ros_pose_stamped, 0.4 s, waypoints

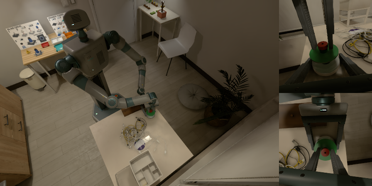R 649 104 83, 0 0 -100, 58 81 0, 37. L 646 105 20, 81 -39 -44, -43 -90 0, 99. Base. Camera 956 -408 1290, -37 42 -83, 77 64 -2
right_pose: {position: {x: 0.6489, y: 0.1043, z: 0.0829}, orientation: {x: 0.307, y: 0.952, z: 0.000, w: 0.001}}
right_gripper: {position: 0.0367}
left_pose: {position: {x: 0.6455, y: 0.1050, z: 0.0197}, orientation: {x: 0.827, y: -0.185, z: 0.517, w: 0.117}}
left_gripper: {position: 0.0986}
base: {forward: 0.0000, left: 0.0000, turn_left: 0.000}

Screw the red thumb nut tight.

right_pose: {position: {x: 0.6483, y: 0.1039, z: 0.0823}, orientation: {x: -0.207, y: 0.978, z: 0.000, w: 0.001}}
left_pose: {position: {x: 0.6453, y: 0.1043, z: 0.0194}, orientation: {x: 0.828, y: -0.185, z: 0.517, w: 0.116}}
left_gripper: {position: 0.0886}
base: {forward: -0.0001, left: -0.0003, turn_left: 0.000}
